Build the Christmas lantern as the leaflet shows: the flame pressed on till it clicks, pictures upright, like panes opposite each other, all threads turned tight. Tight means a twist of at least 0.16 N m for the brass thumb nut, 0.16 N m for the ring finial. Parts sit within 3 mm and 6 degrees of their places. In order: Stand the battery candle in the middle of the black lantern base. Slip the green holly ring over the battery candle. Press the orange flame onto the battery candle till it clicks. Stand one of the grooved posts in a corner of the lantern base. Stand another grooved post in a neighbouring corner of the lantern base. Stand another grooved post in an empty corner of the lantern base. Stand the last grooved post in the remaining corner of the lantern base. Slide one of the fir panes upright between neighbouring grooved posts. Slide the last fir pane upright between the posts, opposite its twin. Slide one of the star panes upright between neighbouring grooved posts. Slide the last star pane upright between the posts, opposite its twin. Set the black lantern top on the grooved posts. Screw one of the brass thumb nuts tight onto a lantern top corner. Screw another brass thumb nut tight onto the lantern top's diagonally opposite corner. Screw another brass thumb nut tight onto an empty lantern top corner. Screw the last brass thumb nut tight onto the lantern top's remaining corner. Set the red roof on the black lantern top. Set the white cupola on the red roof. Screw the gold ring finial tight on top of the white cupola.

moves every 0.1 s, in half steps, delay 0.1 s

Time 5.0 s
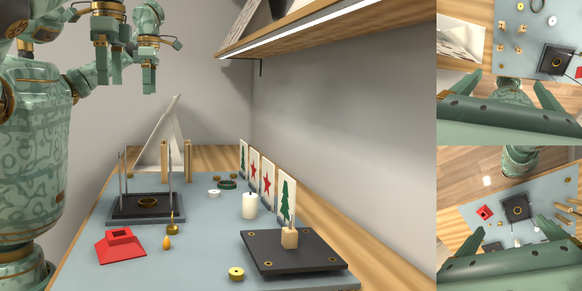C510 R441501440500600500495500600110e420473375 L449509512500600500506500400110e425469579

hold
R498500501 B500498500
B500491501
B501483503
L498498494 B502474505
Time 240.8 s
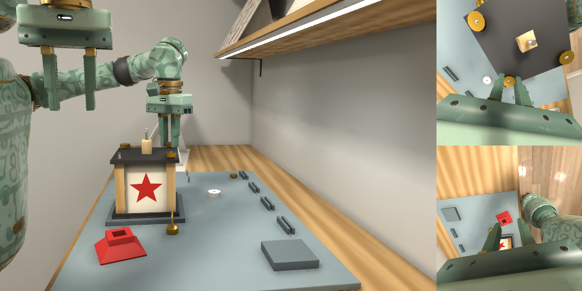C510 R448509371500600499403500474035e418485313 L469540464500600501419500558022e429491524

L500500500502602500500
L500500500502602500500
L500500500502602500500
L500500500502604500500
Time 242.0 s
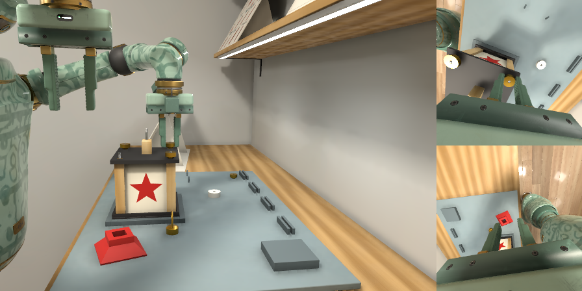C510 R448509371500600499403500474035e418485313 L470540465500600501598500519022e427483523

L500500498500604500500
L500500498502604500500
L500500498502604500500
L500500498500602500500
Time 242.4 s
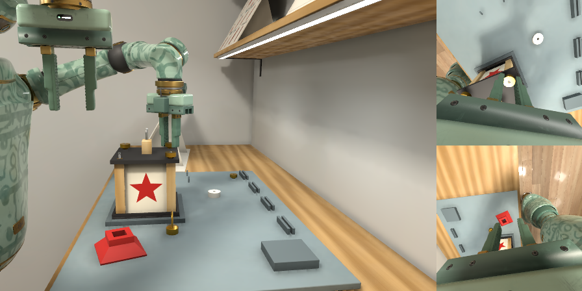C510 R448509371500600499403500474035e418485313 L470540465500600501588500452022e426481522

L500500498500604500500
L498500498502604500500
L498500498502602500500
L498500498502594500500
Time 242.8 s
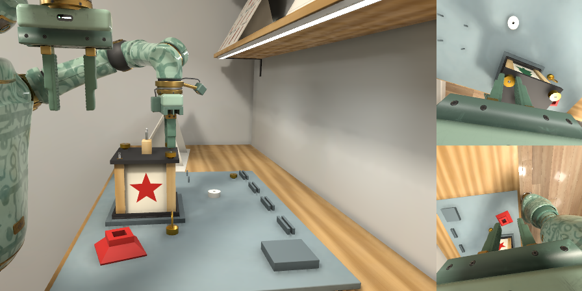C510 R448509371500600499403500474035e418485313 L470540464500600501519501402022e426479522

L498500500502560500500
hold
L498500500502504500500
hold
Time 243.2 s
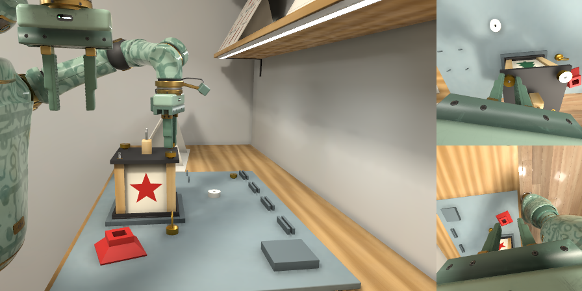C510 R448509371500600499403500474035e418485313 L470540464500600501483501401022e426479522

hold
L498500500500490500511
L498500500500474500500
L500500500502440500500
L500498500500408500500e504508499
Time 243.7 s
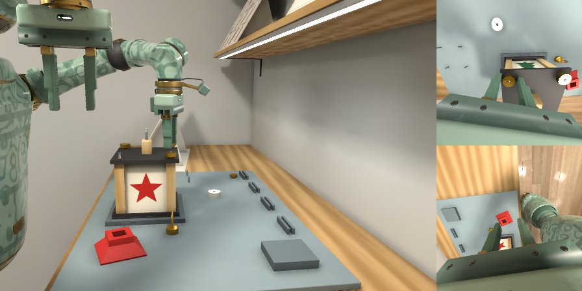C510 R448509371500600499403500474035e418485313 L470540464500600500492500400033e426479522

L500498500500392498500
L500500502500390498500
L498498502498390500500
L498500500498390500500
